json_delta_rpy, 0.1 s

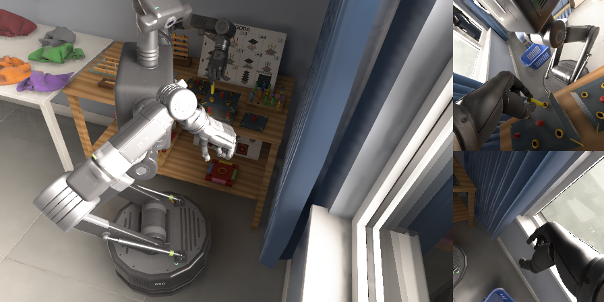R 206 -336 1129, 0 0 -100, 100 9 0, 23, tips 15 20 125, 15 73 125, 7 44 74, -10 40 66, -22 39 59. L 259 281 957, 0 0 -100, 37 93 0, 3, tips 15 -32 124, 16 -55 126, 7 -45 65, -10 -42 58, -22 -42 52. Base. Camera 105 -950 1757, 14 70 -70, 99 -12 8

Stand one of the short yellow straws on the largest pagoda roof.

{"left": {"position": {"x": 0.5, "y": 0.2, "z": -0.6}, "grip": 0.00}}
